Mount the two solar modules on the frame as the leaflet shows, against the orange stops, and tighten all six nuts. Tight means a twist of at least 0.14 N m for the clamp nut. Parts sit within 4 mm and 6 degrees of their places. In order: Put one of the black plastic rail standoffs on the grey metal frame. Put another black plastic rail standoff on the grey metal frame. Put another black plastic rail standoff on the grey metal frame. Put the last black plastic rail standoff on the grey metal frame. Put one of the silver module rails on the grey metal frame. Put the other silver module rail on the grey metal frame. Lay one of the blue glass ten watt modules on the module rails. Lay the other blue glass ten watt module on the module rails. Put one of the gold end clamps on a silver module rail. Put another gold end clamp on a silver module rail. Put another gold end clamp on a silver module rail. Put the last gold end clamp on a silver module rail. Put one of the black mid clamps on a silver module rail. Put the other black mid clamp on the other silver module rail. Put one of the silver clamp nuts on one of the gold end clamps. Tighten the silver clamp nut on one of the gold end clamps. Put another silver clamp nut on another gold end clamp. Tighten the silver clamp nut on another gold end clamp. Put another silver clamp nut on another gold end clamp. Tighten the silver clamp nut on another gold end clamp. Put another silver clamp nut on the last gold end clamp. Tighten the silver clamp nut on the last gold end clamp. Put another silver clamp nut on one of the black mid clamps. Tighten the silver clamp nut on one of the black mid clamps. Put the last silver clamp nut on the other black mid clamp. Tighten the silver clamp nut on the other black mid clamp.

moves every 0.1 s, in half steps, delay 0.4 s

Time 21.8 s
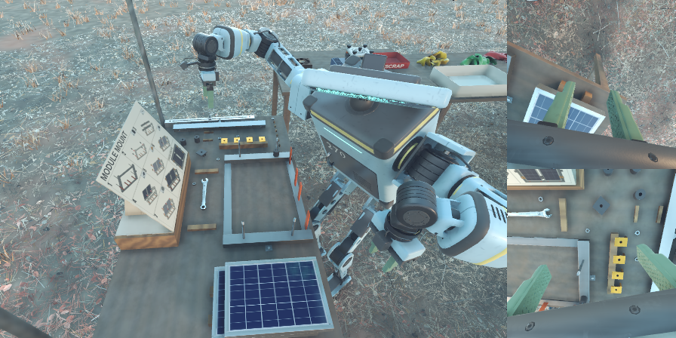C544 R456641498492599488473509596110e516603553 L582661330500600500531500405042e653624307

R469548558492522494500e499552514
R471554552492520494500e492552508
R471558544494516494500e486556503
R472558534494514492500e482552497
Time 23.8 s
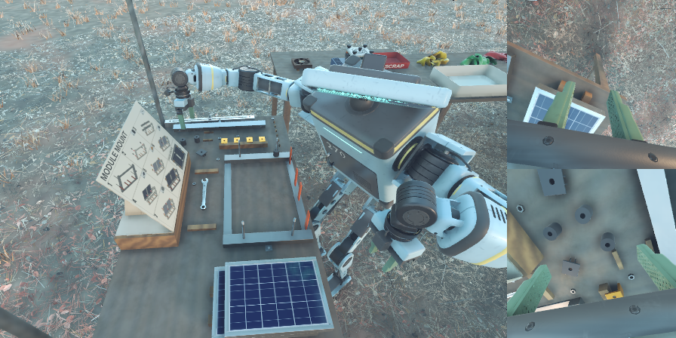C544 R424683519503599484517515597110e497640544 L582661330500600500531500405042e653624307

R484484497508500504500
R486484497508500502500
R488486497508500502500
R490488499
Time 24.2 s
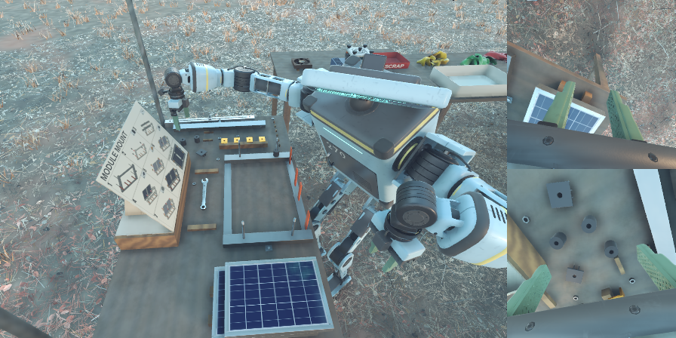C544 R419681517502600493517506598110e493637537 L582661330500600500531500405042e653624307

R494492500504500502500e496486494
R496494502e498490496
Re498496498
hold
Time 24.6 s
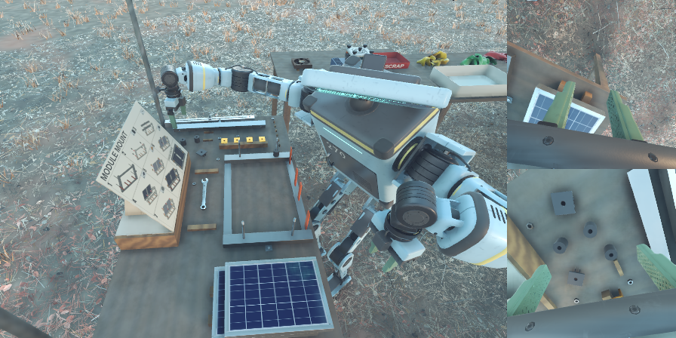C544 R416678517501600499517501599110e490635533 L582661330500600500531500405042e653624307

hold
hold
R500526500500500500460
R500558500500500500460
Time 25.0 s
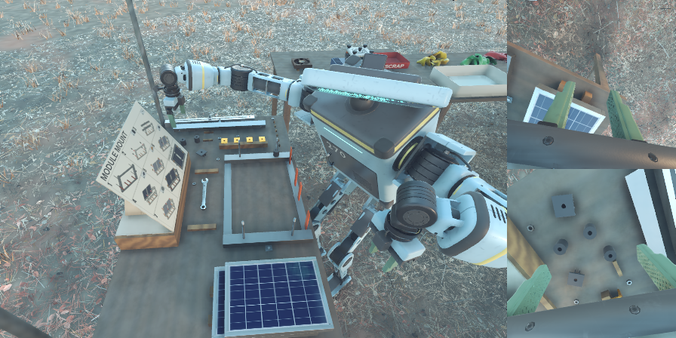C544 R415677517500600500517500599110e490633532 L582661330500600500531500405042e653624307

R502586500500500500460
R502594500500500500460
R500576502500500500466
R500548500
R500522500
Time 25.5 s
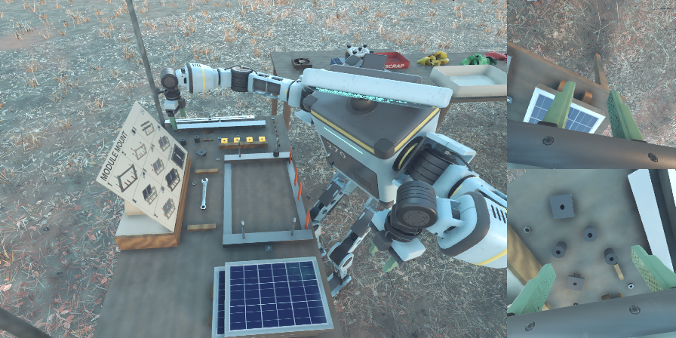C544 R415682517500600500517500599090e490635532 L582661330500600500531500405042e653624307

R500508500
hold
hold
R498514500500502502500
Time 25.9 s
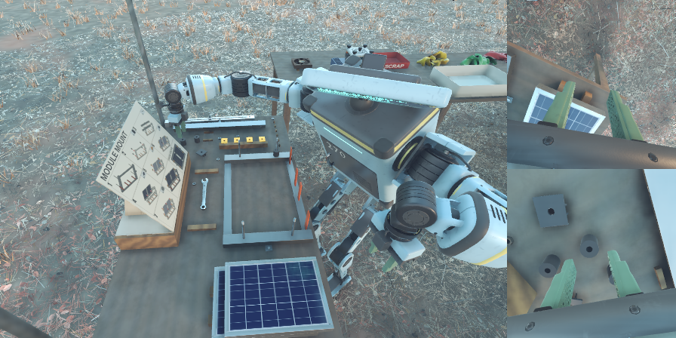C544 R415698517500600500517500598042e490641533 L582661330500600500531500405042e653624307

R494530498498504502500
R494534498
R496528500
R500522500
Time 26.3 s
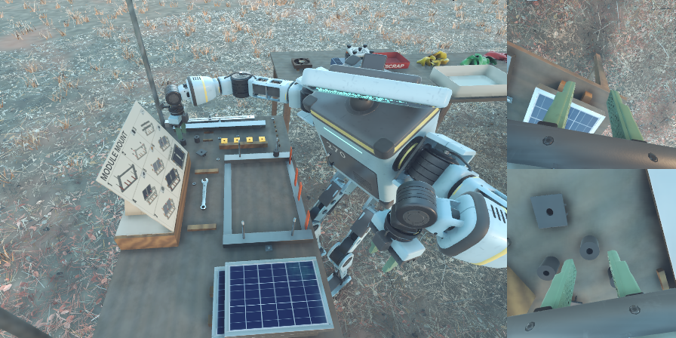C544 R415699517500600500517500598042e490641533 L582661330500600500531500405042e653624307

R500520500
hold
hold
R500500500
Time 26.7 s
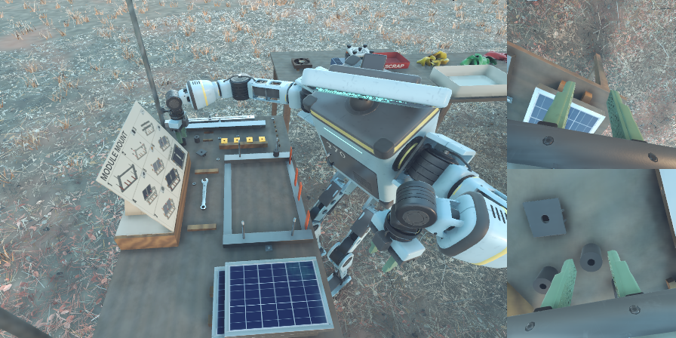C544 R414706517499600499519501598042e490644531 L582661330500600500531500405042e653624307

R500500500500500500460
R500500500500500500460
R500500500500500500461
hold
hold
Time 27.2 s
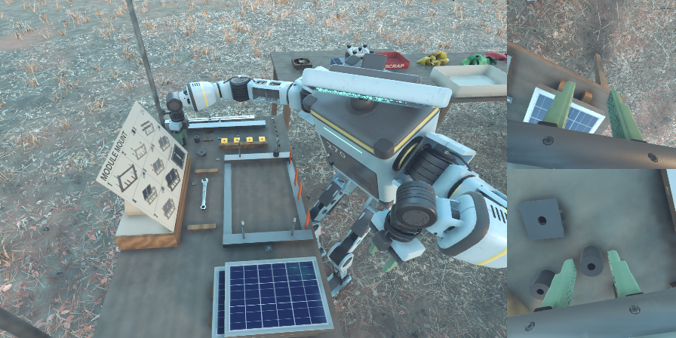C544 R414708517499600499519501598042e490645531 L582661330500600500531500405042e653624307

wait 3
R500474500
R506448498e505474514
R529434486
R557440475
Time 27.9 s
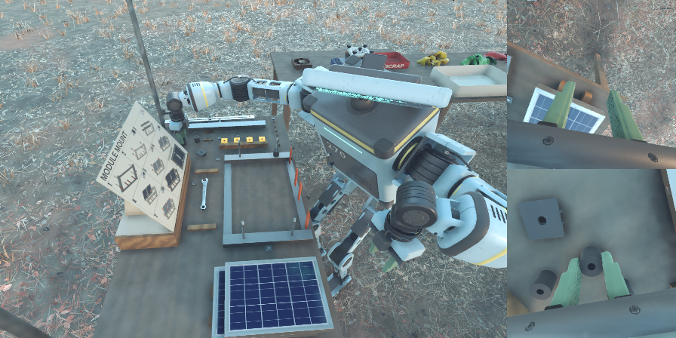C544 R414708517499600499519501598026e490645531 L582661330500600500531500405042e653624307

R578458465
R592476457
R595484446
R593484438
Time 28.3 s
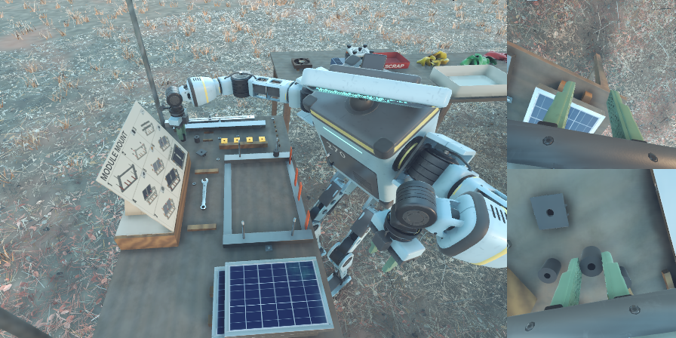C544 R416699515499600499519501598026e492641535 L582661330500600500531500405042e653624307

R584484429
R576486421
R567484412
R559484406
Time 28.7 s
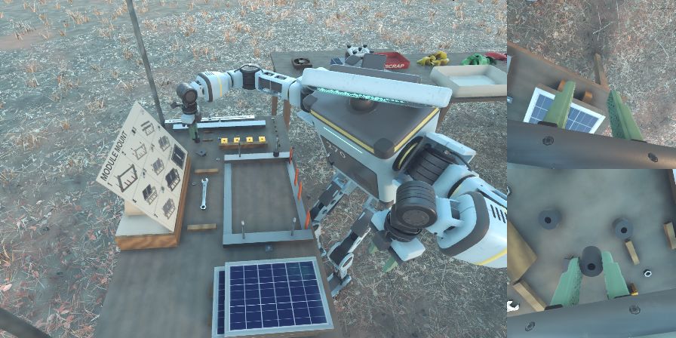C544 R434692507498600500519501598026e501638547 L582661330500600500531500405042e653624307

R548484403e468496464
R540484401e459492448
R534482396
R530484394
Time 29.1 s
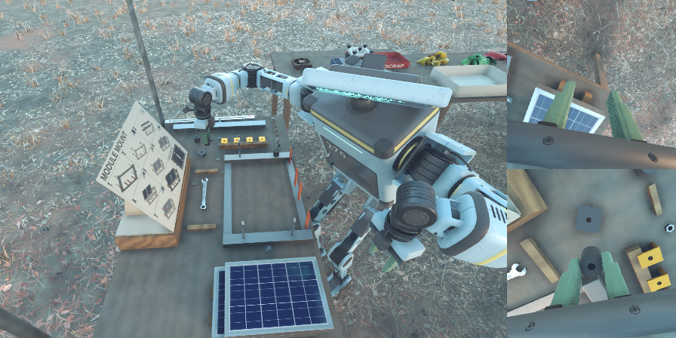C544 R451689490499600500519501598026e502638549 L582661330500600500531500405042e653624307

R524484394
R520484395
R518484393
R516484393e466492404
